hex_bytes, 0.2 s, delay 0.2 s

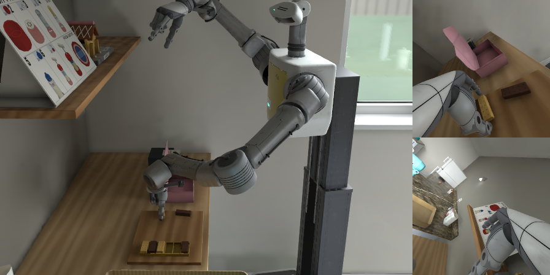R -150 274 1523, -44 87 -21, -40 -40 -83, 68, tips 9 -6 134, 17 108 136, 7 47 80, -10 44 72. L -174 912 1529, 0 100 0, 16 0 -99, 44, tips 12 -9 134, 17 -92 136, 7 -47 80, -11 -43 71. Base. Camera 1784, 0 37 93, 100 1 0

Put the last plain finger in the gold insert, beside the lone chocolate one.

800800800800800800590800800800800800800800800800800800800800800800800800800AA17F98128007F4828800800800800800800800800800800
